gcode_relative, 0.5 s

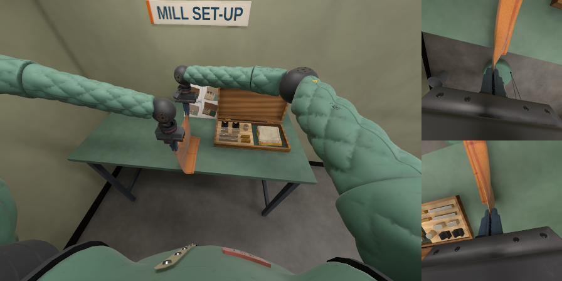R 811 183 1085, -14 0 -99, 5 100 0, 2. L 554 199 1076, -1 0 -100, -5 -100 0, 3. Base. Head 3 47. Camera 146 10 1586, 67 3 -74, 5 -100 0

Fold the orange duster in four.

T1 G91 G1 X2.8 Y37.1 Z-35.9 A0.0 B0.0 C0.0 S4.5
T2 G91 G1 X1.9 Y36.8 Z-36.6 A0.0 B0.0 C0.0 S0.9
